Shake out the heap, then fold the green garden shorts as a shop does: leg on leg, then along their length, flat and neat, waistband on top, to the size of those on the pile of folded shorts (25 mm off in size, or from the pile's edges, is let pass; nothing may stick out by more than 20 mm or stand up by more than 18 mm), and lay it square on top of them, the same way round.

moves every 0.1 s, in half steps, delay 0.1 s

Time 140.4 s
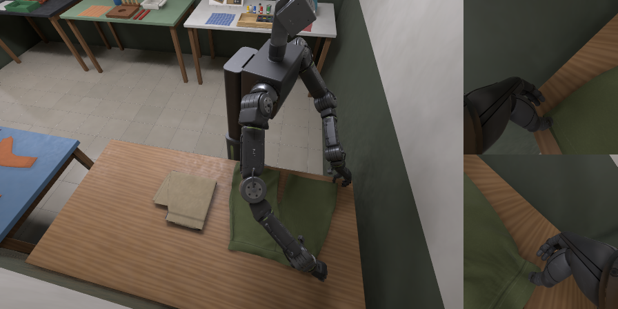C555 R575751275497600501596503472032t513517604i518562605m503562605r489563603l477564592e511674331 L630751373492599490408497538031t513482605i518439605m503438605r489438602l477436592e615691462

hold
hold
hold
R498494504
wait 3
R500500503t500499500i500501500m500501500l500501500 L497502500t500502500i500499500m500499500r500499500l500499500
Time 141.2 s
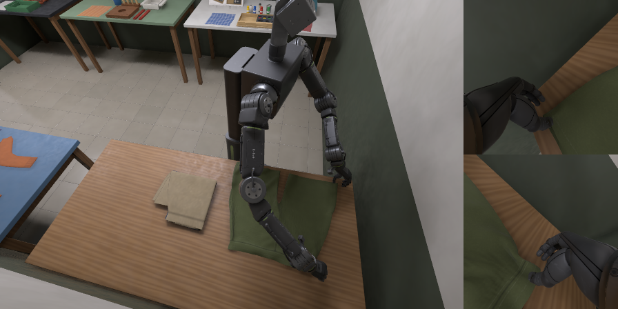C555 R575751276497600501596503472032t513517604i518562605m503562605r489563603l477564592e510674331 L630751373492599490408497538031t513482605i518439605m503438605r489438602l477436592e615691462

L495504497
R503504503 L491508492t500501500
R503508503 L488510489
R501512504 L491514489
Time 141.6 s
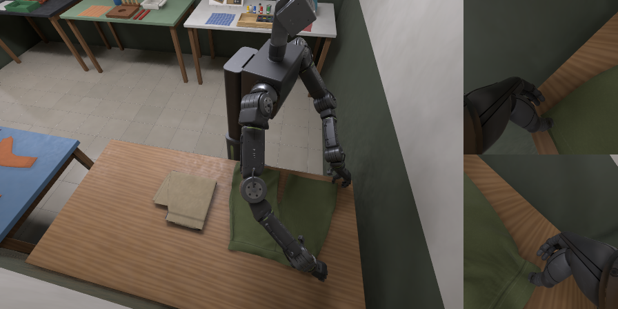C555 R575752275497600501596503472034t513516604i518563605m503562605r489563603l477564592e511675331 L629752372492599490408497539034t513484605i518438605m503437605r489437602l477435592e613691460

R501514504501500502500 L493516492500498500500
R501518504 L495518497
R500518503 L497518500
R500516503 L500516503
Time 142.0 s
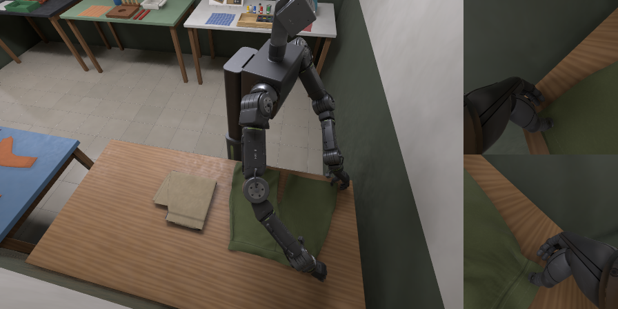C555 R576755276496600502596504472034t513516604i518563605m503562605r489563603l477564592e515677332 L628756370492599490407496538034t513484605i518438605m503437605r489437602l477435592e611692458

R498512504 L500510503
R498506504
hold
L500500503
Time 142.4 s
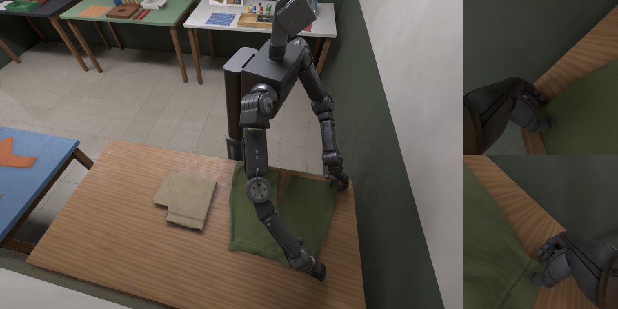C555 R575757276496600502596504472034t513516604i518563605m503562605r489563603l477564592e516678333 L628757370492599490407496538034t513484605i518438605m503437605r489437602l477435592e610692458

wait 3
R500498503
R500500503 L497500503
R498502504 L497502503
R498502504 L498504501
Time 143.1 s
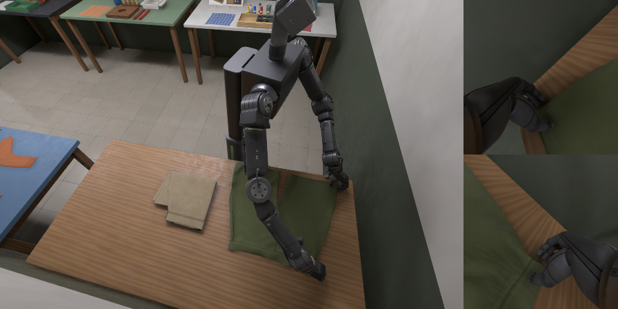C555 R576757276496600502596504472034t513516604i518563605m503562605r489563603l477564592e517678333 L628757370492599490407496538034t513484605i518438605m503437605r489437602l477435592e610692458

R498502504 L500506503
R498502504
R500502503 L500504503
R500504503 L498504501
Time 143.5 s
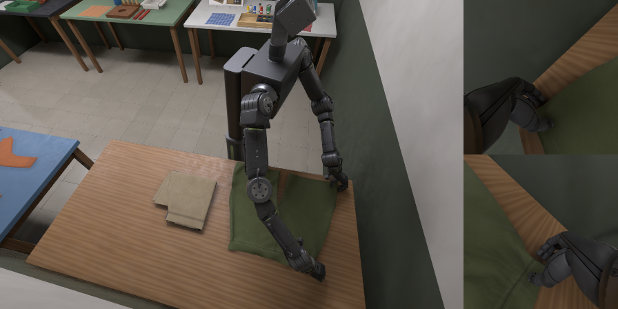C555 R575758276496600501596504472033t513516604i518563605m503562605r489563603l477564592e517678333 L628758370492599490407496538034t513484605i518438605m503437605r489437602l477435592e610693457

R500502503
hold
Lm501500501
hold
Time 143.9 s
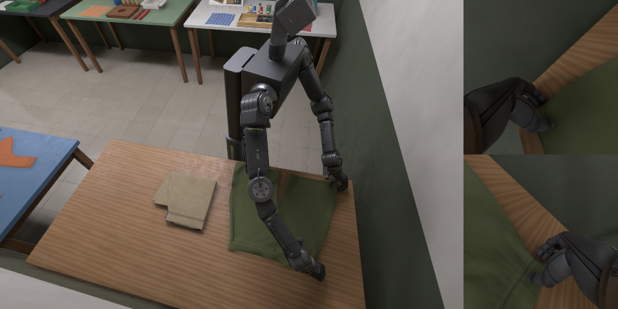C555 R576759276496600501596504472033t512516604i518563605m503562605r489563603l477564592e518679333 L628758370492599490407497538034t513484605i518438605m503437605r489437602l477435592e610692457

hold
L497502503500500497500m500499501
Rt500499501 L497504503499502493500
Ri500500501 L497504503499502490500
hold
L500502503499500496500
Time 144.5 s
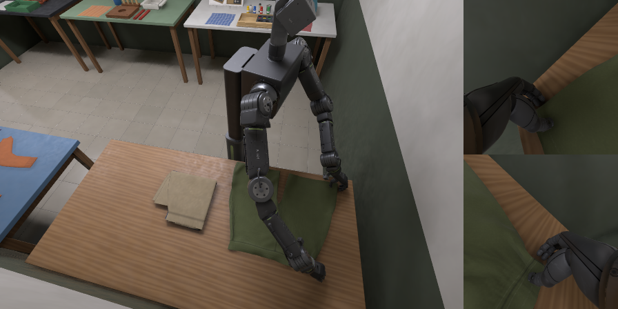C555 R576758276496600502596504472034t513516605i518563605m503562605r489563603l477564592e518679333 L627758370496599490408500538034t513484605i518438605m503438605r489437602l477435592e609693457

hold
Ri500500499
hold
Rt500499500
hold
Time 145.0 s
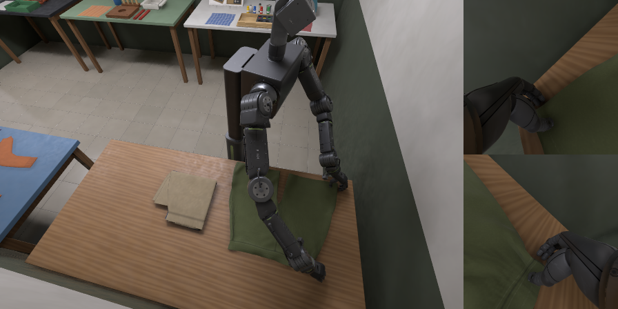C555 R576758276496600502596504472033t513516605i518563605m503562605r489563603l477564592e518679333 L627758370497599490408501538034t513484604i518438605m503437606r489437602l477435592e609693457

Lt500501500
R498502504499500498500
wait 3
Rt500503499i500498500m500498500r500496499l500497500 Lt500498500i500503500m500504500r500503500l500502500
Rt500505500i500496501m500496501r500494499l500495500 Lt500495500i500505500m500506500r500505500l500504500
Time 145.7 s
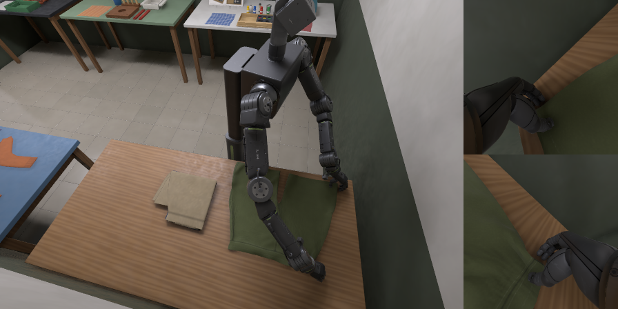C555 R576758276496600501596504472033t512516605i518563605m503562605r489563603l477564592e518679333 L628758370497599490408501538034t513484604i518438605m503437606r489437602l477435592e609693457

Rm500496500l500495500 Li500505500m500506499r500505500l500504500
Ri500495500m500495500r500495500l500495500 Li500505500m500506499r500505500l500505500
Rt500506500i500493500m500494500r500496500l500495500 Lt500495500i500505500m500505500r500505500l500505500
Rt500506500i500494500r500496500l500495500 L501504502i500505500m500504500r500505500l500505500
